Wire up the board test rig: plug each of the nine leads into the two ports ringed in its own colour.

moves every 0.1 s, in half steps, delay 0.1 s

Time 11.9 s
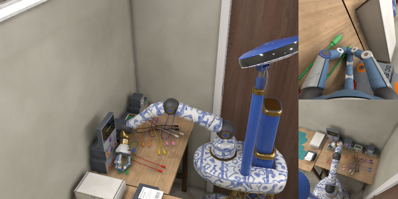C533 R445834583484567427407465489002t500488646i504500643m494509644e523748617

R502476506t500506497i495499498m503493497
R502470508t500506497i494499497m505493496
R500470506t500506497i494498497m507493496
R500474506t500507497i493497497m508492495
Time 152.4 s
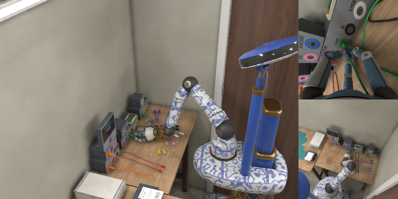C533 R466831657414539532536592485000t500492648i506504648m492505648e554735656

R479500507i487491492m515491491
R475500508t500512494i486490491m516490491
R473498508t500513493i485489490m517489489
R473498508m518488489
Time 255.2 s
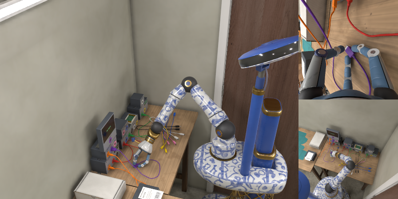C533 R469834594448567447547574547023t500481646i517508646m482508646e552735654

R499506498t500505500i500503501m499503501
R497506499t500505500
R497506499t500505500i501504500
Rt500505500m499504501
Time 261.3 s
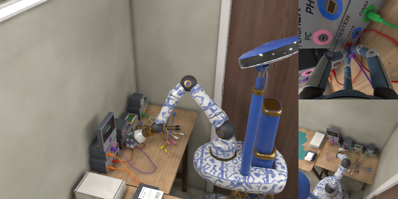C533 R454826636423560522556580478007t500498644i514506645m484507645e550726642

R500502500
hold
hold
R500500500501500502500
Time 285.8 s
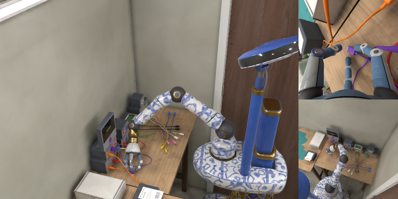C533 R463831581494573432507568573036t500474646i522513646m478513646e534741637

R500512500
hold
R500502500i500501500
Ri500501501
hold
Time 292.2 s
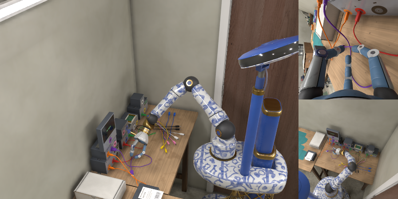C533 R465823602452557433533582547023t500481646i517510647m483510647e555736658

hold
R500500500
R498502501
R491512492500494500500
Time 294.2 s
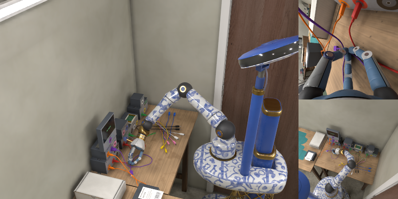C533 R460834598460558429528582550001t500493648i508504648m492504648e546746657

Rt500505499i493497498
R501490497t500508496i490494494m510494494
R503478495t500513493i484491490m516491490
R504464492500502500500t500516491i479488486m521488486
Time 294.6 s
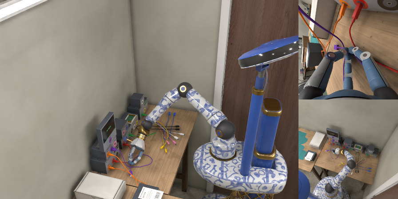C533 R461833597460558429528582550000t500494649i507504649m493504649e546745657

R503452491500504500500e520468496
R507440489500508500500e527458493
R509432489500512500500
R512432490498518501500
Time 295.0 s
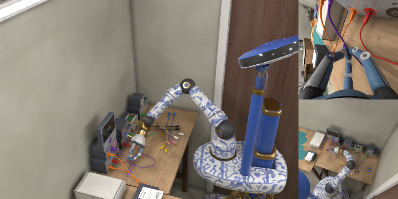C533 R462822596457558431530582549000t500496648i506504649m494504649e550738655

R515436493498524501500
R521450500500530500500
R524464503500534500500
R527476506500536500500
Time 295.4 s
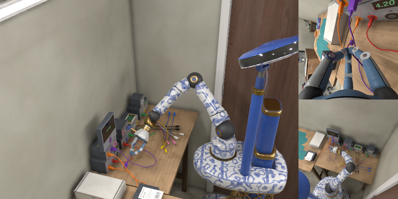C533 R465810595444557440539582542000t500496648i506504649m494504649e560728654

R528484508499534498500
R528488510499534498500
R526492510500534500500
R527492512500536500500
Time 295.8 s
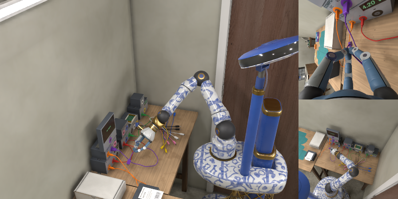C533 R470807597431558456549582531000t500496648i506504649m494504649e571730662

R526494510500536500500
R524498509500534500500
R522500510500534500500
R522502510502536499500
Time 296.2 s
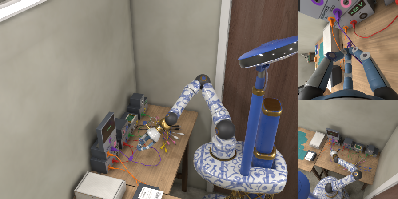C533 R475806599422558474555582518000t500496648i506504649m494504649e575741672

R521502508502536499500
R521504508500536500500
R519506509500536500500
R519506507502536499500
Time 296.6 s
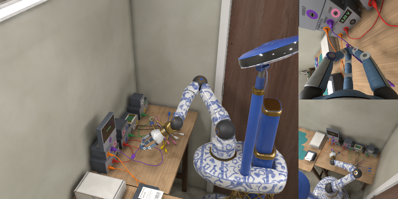C533 R479806601418557492557582505000t500496648i506504649m494504649e571743671

R516508505502536499500e446494469
R516510505502536499500
R517510507501536497500
R514510506502532499500
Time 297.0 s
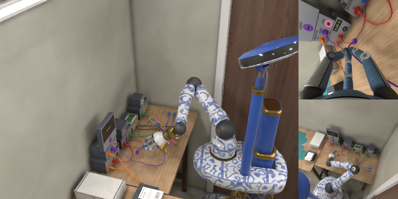C533 R483808604419557515556582489000t500496648i506504649m494504649e561742666

R512508505502528499500
R509508503502522499500
R507506502499516498500
R505504503499512498500
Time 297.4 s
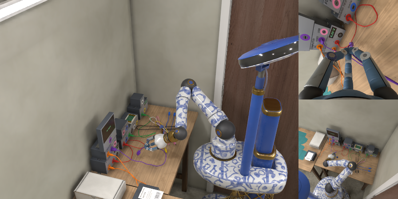C533 R486809605423557530553582479000t500496648i506504649m494504649e552741659

R503502501500508500500
R500502500502504499500
hold
hold
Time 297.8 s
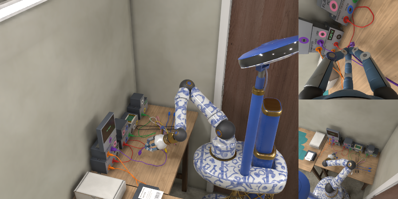C533 R486810605425557534552582477000t500496648i506504649m494504649e549741656

hold
hold
hold
hold
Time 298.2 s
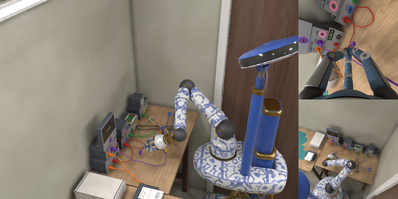C533 R486810605425557534553582477000t500496648i506504649m494504649e549741656

hold
R502508499
R504516499497502499500
R504528501497502497500e486522502
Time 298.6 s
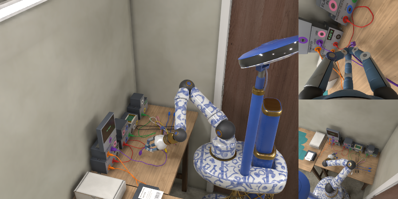C533 R486811605425558534553582477000t500496648i506504649m494504649e549741656

R506538500499502496500e482528502
R510548499498502494500
R513552496498502492500
R518554496496500493500
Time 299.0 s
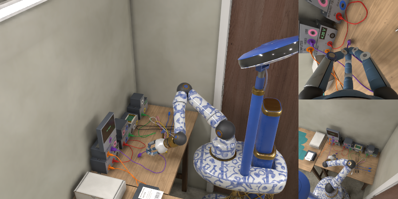C533 R487818605428560534554580475000t500496648i506504649m494504649e546746656

R520552496496500493500
R520546496498500492500
R520538496498500492500
R516528497498500494500
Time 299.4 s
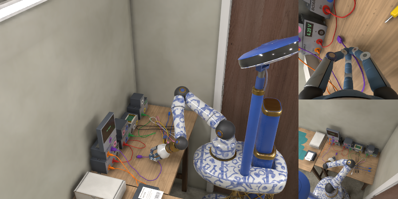C533 R492830604431565532559576473000t500496648i506504649m494504649e542752656

R512518498499500496500i481489488m519489488
Rt500507494i488493491m512493491
Rt500494498i502500496m498500496
Rt500485499i511506498m489506498
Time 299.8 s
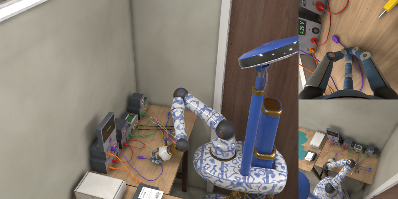C533 R494833604432567532560575472000t500495648i506504649m494504649e540754655

R500498500t500485499i512507498m488507498
R500496500t500489500i512508499m488508499
Rt500499500i502501500m498501500
R500494500t500497501i503502501m497502501
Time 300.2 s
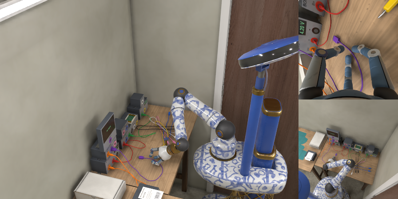C533 R494833604433567532560575472025t500480646i518510646m482510646e540754655

R500488500t500496500i503502501m496502501
R496476501t500495500e511488509
R489468506m497501500
R476466512
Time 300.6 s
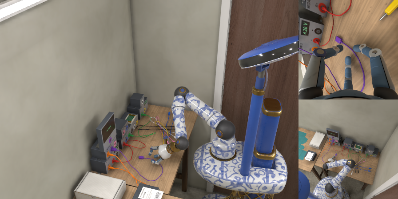C533 R493830604433567532561574472032t500476647i520512647m479512647e542752656

R463472516
R460482519
R464492518
R476498512498500501500
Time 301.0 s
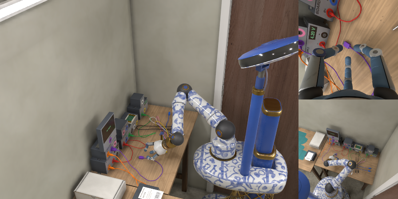C533 R486825607433567532561574472033t500476647i521512647m478512647e546749658

R490500503
hold
hold
hold
R484508503500488500500
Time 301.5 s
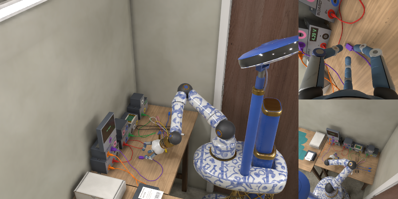C533 R484825608433567531561574471033t500476647i521512647m478512647e547749659

R468518506500476500500
R463522508500472500500
R466522506500472500500
R476522503500482500500
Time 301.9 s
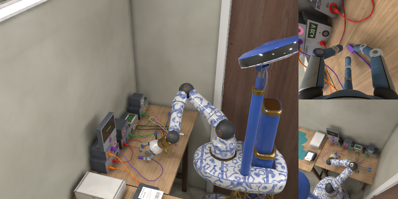C533 R479828609429567523564574480033t500476647i521512647m478512647e550750662

R486522502e500524513
R494518500
R499512503
hold
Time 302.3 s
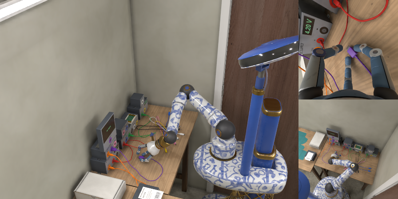C533 R475832609428567517565574485033t500476647i521512647m478512647e550754665

R500502500
R500502500m501501500
hold
R500502500t500503500i498500500m503500500
R500504500t500505500i496499500m504499500
R500506500t500505500m504499500
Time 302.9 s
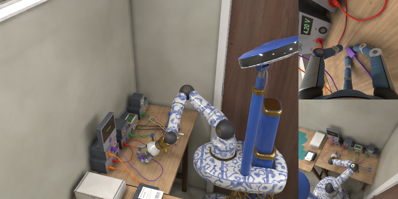C533 R476833610428567517565574485031t500476647i521511646m479511646e550755665

R500506500t500505500i496499501m504499501
R498506501t500505500i496500501m504500501
R498506501t500505500i496500501m504500501
R498506501t500505500i500503500m500502500
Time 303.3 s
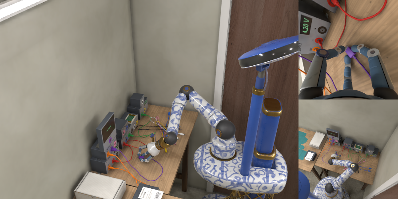C533 R476834609428567517565574485020t500483647i517507646m483507646e550755665

R498508501t500505500
Rt500505500
Rt500505500i500504501
Rt500505500
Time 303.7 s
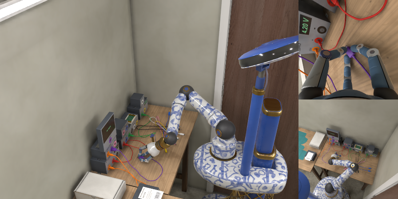C533 R476834609428567517565574485015t500489647i517506646m483506646e550756665

Rt500505500m500504501
Rt500502499i497502500m503502500
Rt500507495i489497495m511497495
Rt500513491i482493490m518493490
Rt500514491i480492489m520492489
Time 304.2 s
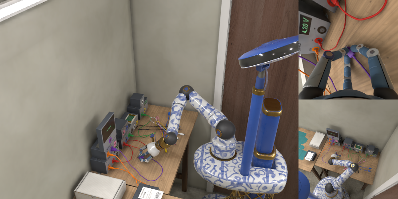C533 R476834609428567517565574485012t500493646i516506645m484506645e550756665

Rt500512493
R502496499t500511494i481493490
R502488499
R504480499i480493489m520493489
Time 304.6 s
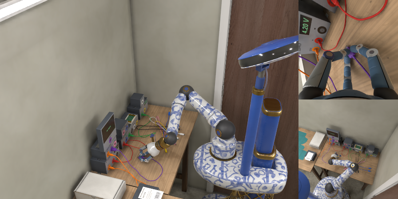C533 R476834609428567517565574485007t500497644i515505645m485505645e550756665

R506474500t500507496
R506472500
R506470498
R506476498
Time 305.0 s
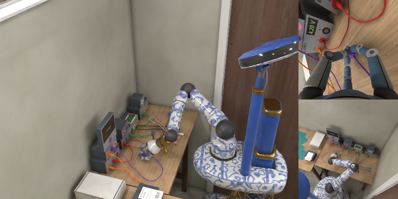C533 R477828609428567517565574485007t500498644i515505645m485506645e552752665

R504482499
R502490499t500506496i479493488m521493488
R502494499
hold
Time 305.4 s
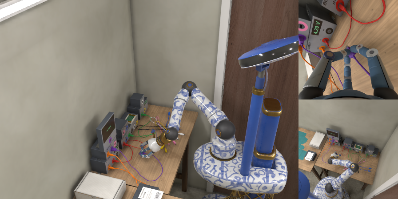C533 R477825609428567517565574485007t500498643i515505645m485506645e554748664

Rt500506497i479494488
hold
Ri478494488m522494488
R499498503501498502500
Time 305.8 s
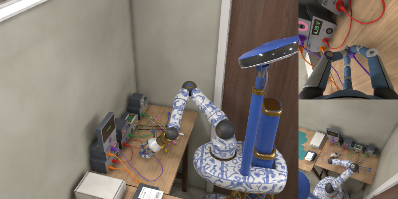C533 R478825609428567517565574485007t500498644i515506645m485506645e554748664

R495492510505500503500t500505497
R490484522510502505500
R480484542515506508500
R469490562518510509500
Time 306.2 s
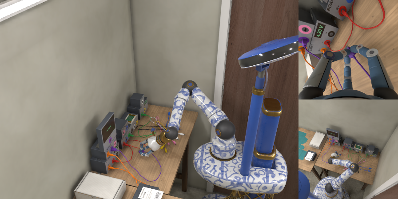C533 R476823612426564521563576488007t500498644i515506645m485506645e554747664

R455494577511510509500
R445494585502510508500i477494487e524514524
R439496572488506502500m523494487
R440502548477502499500t500504498
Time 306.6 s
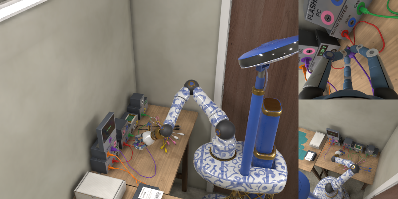C533 R466821629425559530559580488007t500498644i515506645m485506645e557747666

R448508527479502500500i478495488m522495488
R457512518488502502500
R469510508494502502500
R481506506i477495487
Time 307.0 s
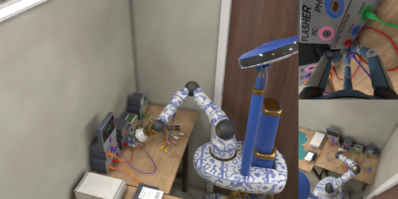C533 R456823634426563523559578478007t500497644i515506645m485506645e559751669

R490504503m523495487
Rt500503498
Rm523495488
Rt500503499
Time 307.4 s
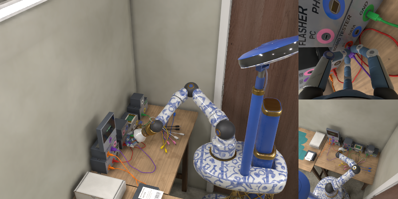C533 R454824635426563523558578477007t500497644i515506645m485506645e557753669

hold
Rt500503499m523495487
hold
R494504502501500502500
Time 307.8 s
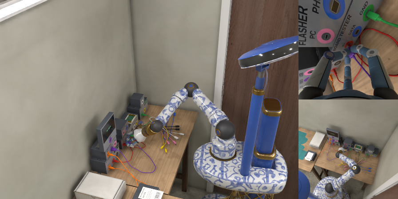C533 R454824635425562523558578477007t500497644i515506645m485506645e557753669

R491510505
R493510504
Rm524495487
R500502500
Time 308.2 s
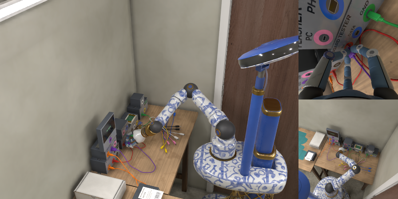C533 R453826636425562523558579477007t500497644i515506645m485506645e556754669

R500504500
R500504500t500502499i476496487
R500504500
hold
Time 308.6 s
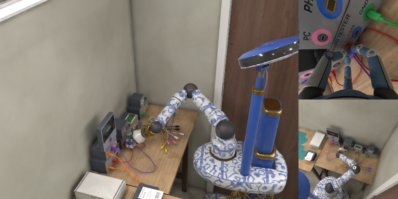C533 R453826636425562523557579477007t500497644i515506645m485506645e556755669

hold
Rm524495486
Ri476495486
R500500500503502501500t500501499i479496488m522496488
R501502502504502505500t500499500i483498492m517498492
R502504499505500509500t500498501i487499494m514499494
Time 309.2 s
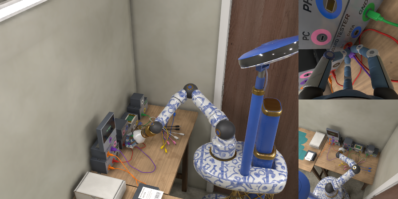C533 R453827636425561524557579477008t500497644i515506645m485506645e556755669

R504506501507500515500i489500496m511500496
R504508499510500518500t500498501i491500496m509500496
R504510499510500520500i492501497m508501497
R504510499510500520500i494501498m506500498
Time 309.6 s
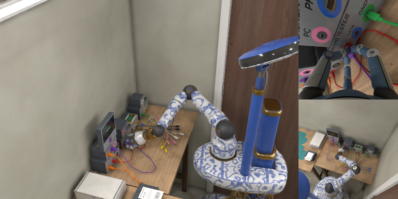C533 R454827635419553527549585482009t500496645i515506645m484506645e556759670

R502510499t500501500i498501500m502501500
R500510500i500501500m500501500
R500510500t500500499i501501500m499502500
R501512502t500500499i502502500
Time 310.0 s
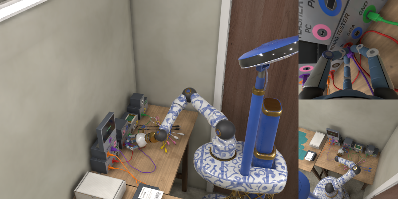C533 R454828635415544529542590486012t500493646i516506645m483505645e555764671

R498512501t500500499i502502500m499503500
R498510501500502500500t500496499i504504500m496504500
R496510501t500490499i503504501m495506501
Rt500489500i502503501m496505501
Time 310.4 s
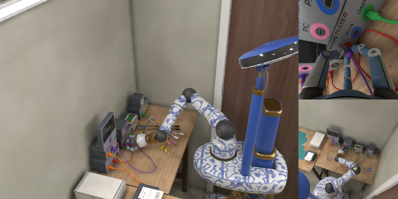C533 R454829635415543530541590486019t500489646i518508645m481508645e555765671

Rt500490500i499501501m500503501
R500500500t500495501i498499501m502500501
Rt500500501i497499500m504499500
Rt500503501m504498500
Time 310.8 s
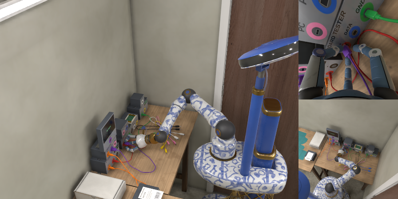C533 R454830635415544530541590486031t500477646i519511647m479512647e554766671

Ri499500500
R500500500501500502500t500501500i501501500m501500500
R500500500503500510500
R500500500505502515500t500502500i499499500m501499500
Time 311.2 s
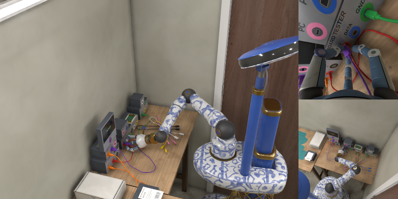C533 R454830635415544530541590486025t500479647i518510647m482510646e554766671

R500502500505502517500t500506498i493496498m506496498
R499502498506502519500t500504500i497498500m502498500
R500500500505504517500t500505500i496498500m504498500
R500498500506504513500t500499501i501501501m499501501
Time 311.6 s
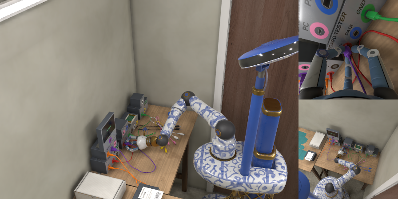C533 R454830635411532532530595489018t500483646i515508646m485509646e553772672

Rt500504498i494497497m506496497
Rt500509495i487493493m512493493
Rt500512493i484490490m516490490
R500498500i487491492m513492492
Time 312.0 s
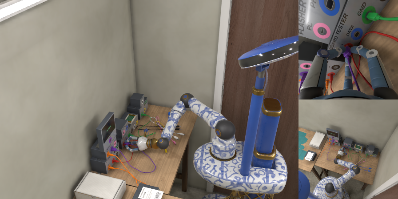C533 R454829635410526535525597491013t500485646i512508645m487507645e552774671

Rt500512494m514492492
hold
Ri488491493
hold
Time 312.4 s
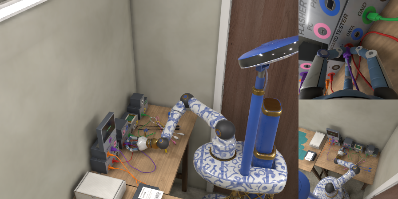C533 R453829635410526535525597491011t500486645i511507644m488507645e552774671

R502498499
R502496499
R506490498
R513482496
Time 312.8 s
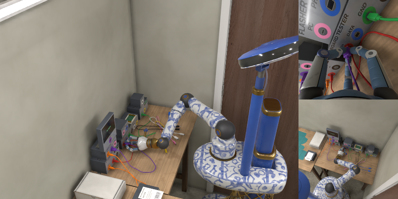C533 R454829635410526535525596491011t500487645i511507645m489507645e552774671

R523480493
R533482492t500509496i493495496m511489492
R539480485500498500500t500510496i493497496m511489493
R542474480500488500500
